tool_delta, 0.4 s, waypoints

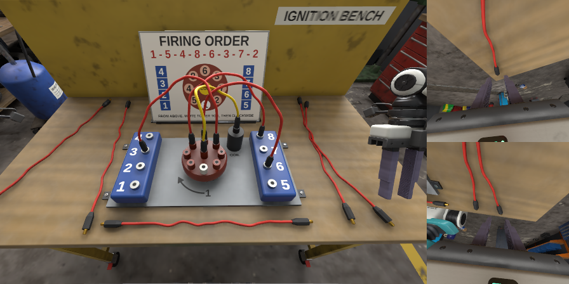R 446 408 180, 1 77 -64, 100 0 2, 38. L -619 423 191, -20 76 -62, 95 -1 -31, 37. Base. Head 0 50. Camera 491, 0 77 64, 100 0 0

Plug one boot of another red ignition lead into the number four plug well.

R500500500 L512500545500501499500
